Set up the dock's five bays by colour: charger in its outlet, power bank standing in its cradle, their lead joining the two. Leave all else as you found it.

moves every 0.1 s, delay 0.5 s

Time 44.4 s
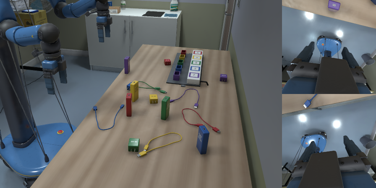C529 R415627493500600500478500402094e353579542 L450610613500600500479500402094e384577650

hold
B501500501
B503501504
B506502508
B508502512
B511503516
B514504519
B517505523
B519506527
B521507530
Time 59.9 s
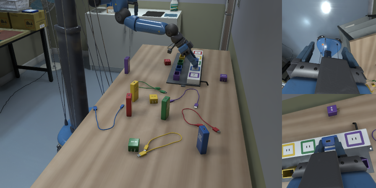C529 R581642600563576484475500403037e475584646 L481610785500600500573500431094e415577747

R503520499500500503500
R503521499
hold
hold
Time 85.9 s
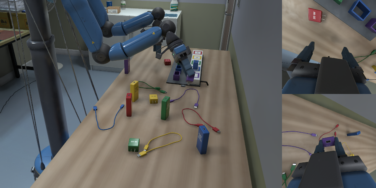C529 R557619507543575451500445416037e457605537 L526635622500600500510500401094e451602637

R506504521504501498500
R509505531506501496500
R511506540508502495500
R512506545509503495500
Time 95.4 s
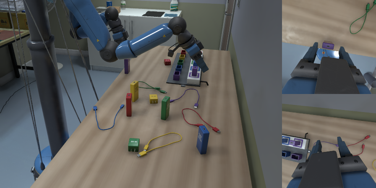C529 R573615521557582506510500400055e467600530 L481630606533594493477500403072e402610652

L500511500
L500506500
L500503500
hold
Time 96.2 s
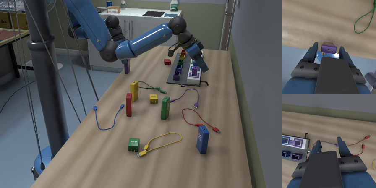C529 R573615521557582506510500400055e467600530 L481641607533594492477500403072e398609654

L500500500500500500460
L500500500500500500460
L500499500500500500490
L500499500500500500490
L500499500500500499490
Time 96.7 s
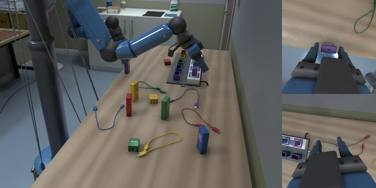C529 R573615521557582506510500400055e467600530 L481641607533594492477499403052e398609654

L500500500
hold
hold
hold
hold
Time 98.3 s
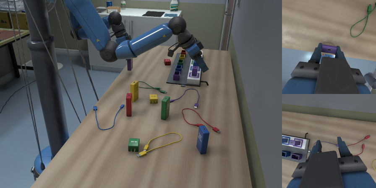C529 R573615521557582506510500400055e467600530 L487634604534594491477500403045e406610649

L545493484
L545494484
L545495484
L545497485
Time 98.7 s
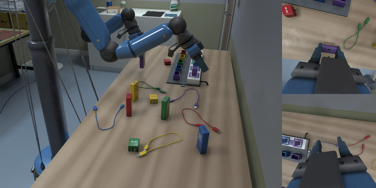C529 R573615521557582506510500400055e467600530 L506629598534594492477500403045e424610638

L544499485
L538503487
L531506489
L521506492
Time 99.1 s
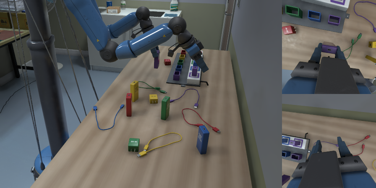C529 R573615521557582506510500400055e467600530 L526626591534594492477500403045e442605629

L512505496
L505504498
hold
hold
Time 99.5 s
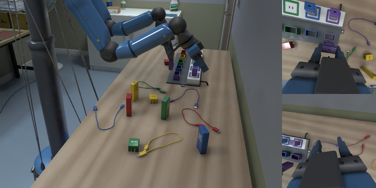C529 R573616521557582506510500400055e467600530 L547627584534594492477500403045e460594622

hold
hold
L500502500500500501500
L499504500
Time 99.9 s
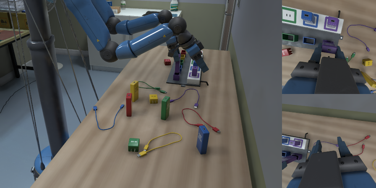C529 R573615521557582506510500400055e467600530 L552629582534594492477500403045e462593621

L499504501
L499504500
L500505500
L500505500
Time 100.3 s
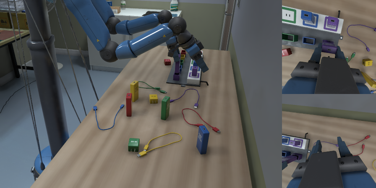C529 R573615521557582506510500400055e467600530 L552629582534594492477500403045e462592621

L499503500
L499501500
hold
hold
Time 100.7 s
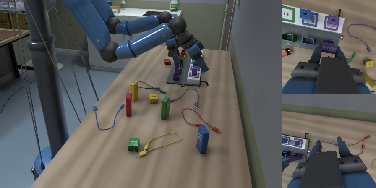C529 R573615521557582506510500400055e467600530 L552631582533594492477500403045e462593621

L500504500
L500509500
L500513500
L500514500
L499510501
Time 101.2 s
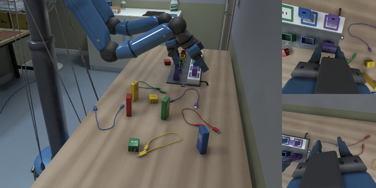C529 R573615521557582506510500400055e467600530 L552632582533594492477500403045e462593621

L499505500
L500502500
hold
hold
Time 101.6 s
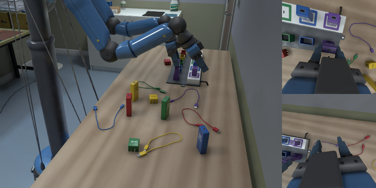C529 R573615521557582506510500400055e467600530 L552636582533594492477500403045e461593621

hold
L500501500500500500518
hold
hold
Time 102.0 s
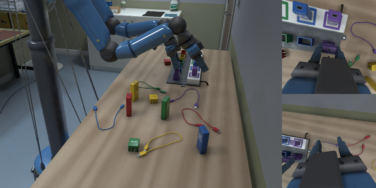C529 R573615521557582506510500400055e467600530 L552639582533594492477500403045e461594621

hold
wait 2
R499500497500499500517 L499497500
R498500492 L499493500
R497501482 L499487501
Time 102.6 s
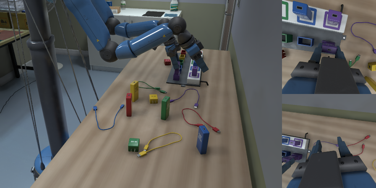C529 R573615521557582506510500400055e467600530 L552639582534594492477500403052e461594621

R495502471 L499479502
R494503460500499501500 L498474506
R492504453 L497472514
R491505450 L496477525
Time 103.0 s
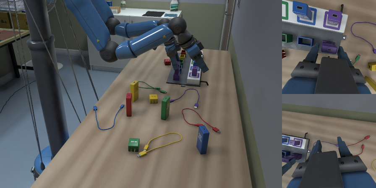C529 R573616520557582506511500401055e467600530 L552639583533594492477500403063e461594621

R491505450499499500500 L496484535
R491503449499499501500 L496491543
R491503450500499501500 L496498548
R491504450 L495502549
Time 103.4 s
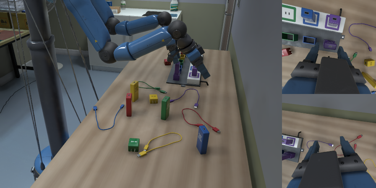C529 R570617503556582507512500401072e467599523 L551628586534594492477500403063e461594623

R491505449500499500500 L495503549
R491505449499499501500 L495503549
R490506449499499501500 L495504550
R490507450 L495504550
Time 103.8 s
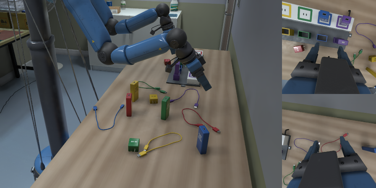C529 R567619481556583508514500401072e468596513 L549623604534594491477500403063e458597630

R490508451500499500500 L495505549
R491511455 L495504546
R492513461499499501500 L496503541
R493512471 L497502531
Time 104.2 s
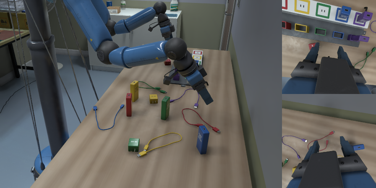C529 R563622458555583509515500401072e469590501 L547625626534594491476500403063e454601640

R496510482 L498502520
R498507491 L498501511
L499500505
hold
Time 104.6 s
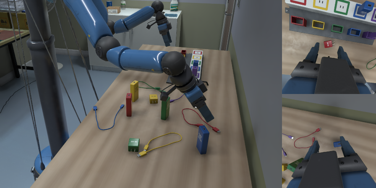C529 R559627438554584510517500402072e471581489 L545627646534594491476500403063e451602647

hold
hold
R500504500
R500509500
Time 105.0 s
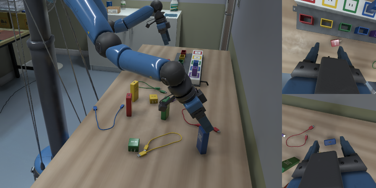C529 R558630432554584509517500402072e472578486 L544627652533594492477500403063e451602649

R500513500
R499517500
R499518500
R500517500
R500511500
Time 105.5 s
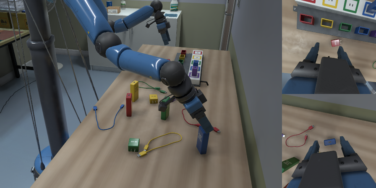C529 R558631433554584509517500402072e472578486 L544627652533594492477500403063e451602649

R500506500
hold
hold
R499499500500500500460
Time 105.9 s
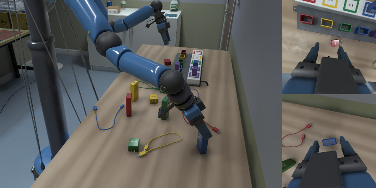C529 R558638433554584509517500402072e472577485 L544627652533594492477500403063e451602649

R499500500500500500460
R500500500500500500460
R500500500500500500460
R500499500500500500460
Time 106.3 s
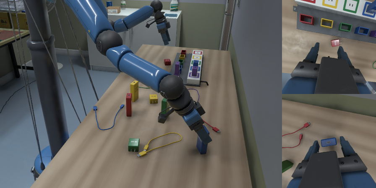C529 R558641432554584509517500402072e473576485 L544627652533594492477500403063e451602649

R500500500500500500490
R500500500500500500490
R499500500500500500490
hold
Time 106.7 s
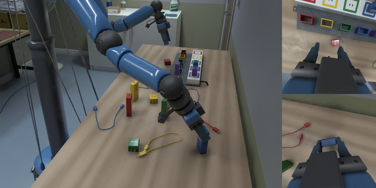C529 R558641432554584509517500402046e473576484 L544627652533594492477500403063e451602649

hold
hold
hold
hold
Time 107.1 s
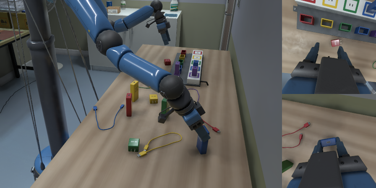C529 R558641432554584509517500402045e473576484 L544627652534594492477500403063e451602649

R500497501
R500493503
R502488508500501499500
R502484517
R502481529501502499500
R503481538501504499500
R504484544501504499500
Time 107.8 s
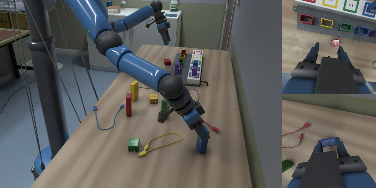C529 R558640433554584509517500401045e472577485 L544627652533594492477500403063e451602649

R505487547501503499500
R505489548501502499500
R504490548501502499500
R504490549501502499500
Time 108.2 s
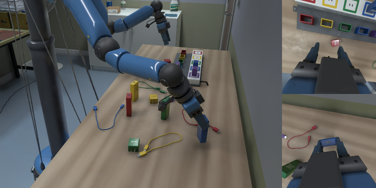C529 R559633444555583508513500401045e468587495 L544627652533594492477500403063e451602649

R504491549501502499500
R504491549501502499500
R503492549501502499500
R503492549501502499500
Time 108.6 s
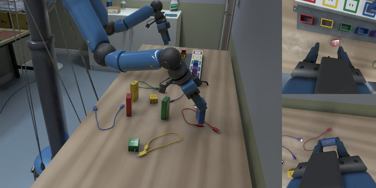C529 R561627466557582506509501400045e464596508 L544627652533594492477500403063e451602649

R503492549501502499500
R503492549501502499500
R504492549501502499500
R504493550501502499500
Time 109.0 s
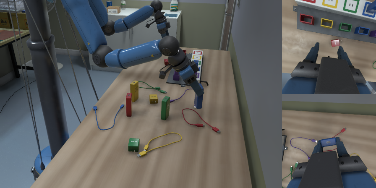C529 R562624488558581505505502400045e460601519 L544627652533594492477500403063e451602649

R503492549501502498500
R503492549501502498500
R503493549500502499500
R502493549500502499500
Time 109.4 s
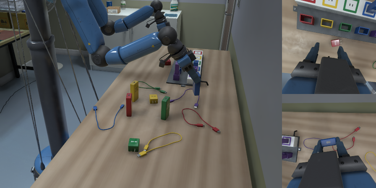C529 R563620510559581504502503400045e458604528 L544627652533594492477500403063e451602649

R502493549501502498500
R502495549501502499500
R502496549501503499500
R501497549500503499500
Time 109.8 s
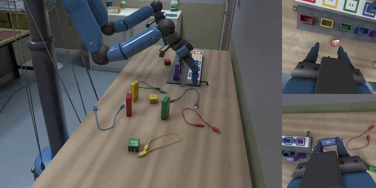C529 R565617532561579502498504400045e457605535 L544627652533594492477500403063e451602649

R500498550500502499500
R499501549501502500500
R497503549501503500500
R496507548500503501500
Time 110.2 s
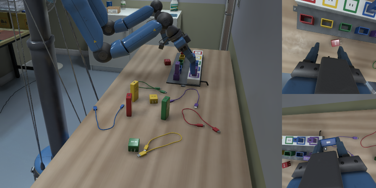C529 R566615554562578500494505400045e458604542 L544627652533594492477500403063e451602649

R495510547500504502500
R492514545499504503500
R490517543499504503500
R489519537499505504500
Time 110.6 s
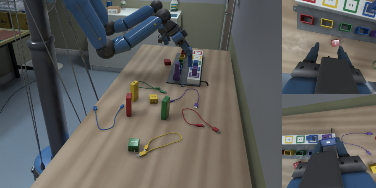C529 R565615576563578497490505401045e460602551 L544627652533594492477500403063e451602649

R488518529499505505500
R490514519499503504500
R493510510499502503500
R497504505
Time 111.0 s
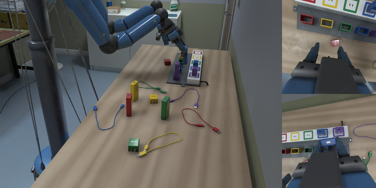C529 R562622596559580492483503402045e462599560 L544627652533594492477500403063e451602649

hold
hold
hold
R500501499
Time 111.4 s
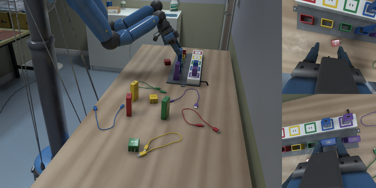C529 R558628605554583487477500403045e463597566 L544627652533594492477500403063e451602649

R500503499
R500504500
R500504500500501500500
R500505500
R500505500
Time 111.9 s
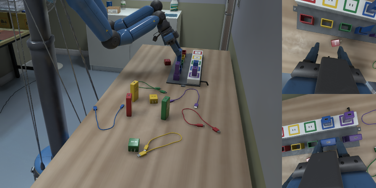C529 R558629606553584487477500403045e464596566 L544627652533594492477500403063e451602649

R500504500
R500503500
R500502500
hold
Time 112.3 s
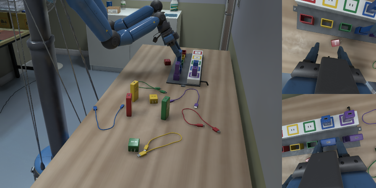C529 R558631606553584487476500403045e463596566 L544627652533594492477500403063e451602649

hold
hold
R499504500
R499509500
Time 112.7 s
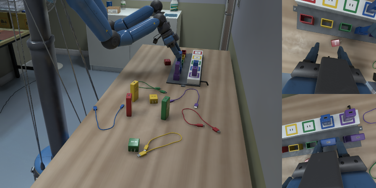C529 R558632606553584487476500403045e463596566 L544627652533594492477500403063e451602649

R500513500
R500514500
R500510500
R500505500
R500502500
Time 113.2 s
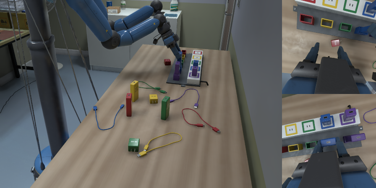C529 R558634606553584487476500403045e463597566 L544627652533594492477500403063e451602649

hold
hold
hold
R500502500500500501518
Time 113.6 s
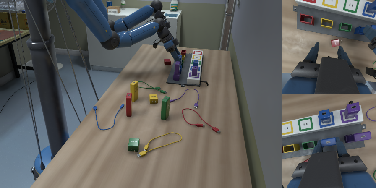C529 R558639606553584487476500403045e463597566 L544627652533594492477500403063e451602649

hold
hold
hold
hold
R500499500
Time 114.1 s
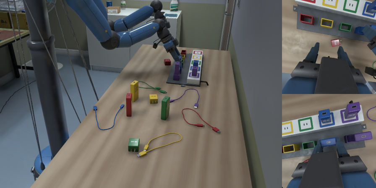C529 R558639606554583487476500403045e463597566 L544627652534594492477500403063e451602649

R499496500
R499493500
R498487499
R497479499500499500500
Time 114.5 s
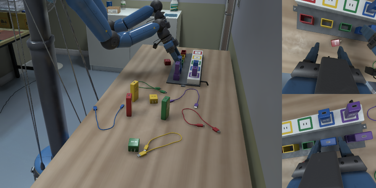C529 R558640606553584487476500403063e463597566 L544627652533594492477500403063e451602649

R496476496498497502491
R494477490497495504500
R492481482495493506500
R489488473492491508500
